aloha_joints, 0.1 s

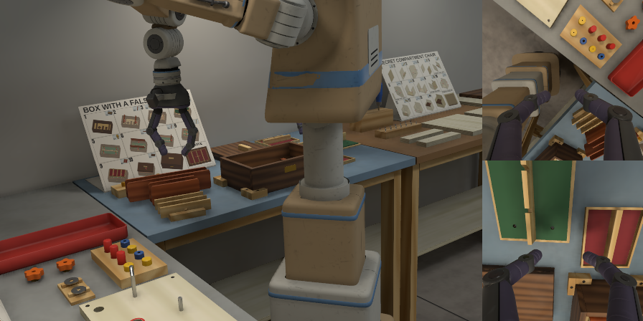R joints 77 94 -113 90 -54 1 -57, 183 -616 913, 0 1 -100, -80 60 0, 58, tips 0 -38 146, 0 37 147. L joints 114 36 -113 133 -71 8 7, 289 238 1075, 0 0 -100, 100 3 0, 34, tips 0 26 146, 0 -25 147. Torso joints 634. Base. Camera -277 1333 1381, 34 -90 -27, -94 -33 -7
[1.998, 0.623, -1.973, 2.327, -1.235, 0.147, 0.121, 0.27, 0.000, 0.026, 0.146, 0.000, -0.025, 0.147, 1.351, 1.643, -1.977, 1.569, -0.941, 0.023, -0.998, 0.46, 0.000, -0.038, 0.146, 0.000, 0.037, 0.147, 0.634, 0.000, 0.000, 0.000]

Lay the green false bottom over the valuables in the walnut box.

[1.998, 0.623, -1.974, 2.327, -1.236, 0.147, 0.120, 0.27, 0.000, 0.026, 0.147, 0.000, -0.025, 0.147, 1.293, 1.586, -1.996, 1.316, -0.876, 0.165, -1.134, 0.46, 0.000, -0.038, 0.146, 0.000, 0.037, 0.147, 0.634, 0.000, 0.000, 0.000]
